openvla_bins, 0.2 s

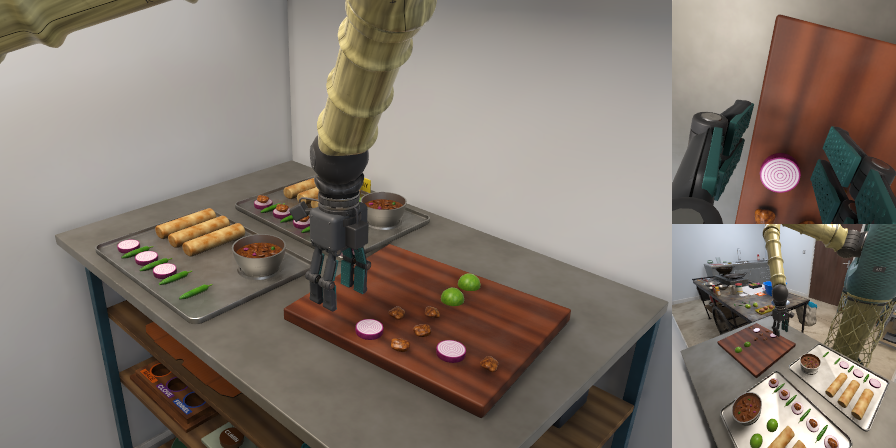R 5 105 1048, 0 90 43, 69 -31 65, 61. Base. Camera 639, 0 -90 -43

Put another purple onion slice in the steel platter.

154 141 118 128 128 128 138 128 128 128
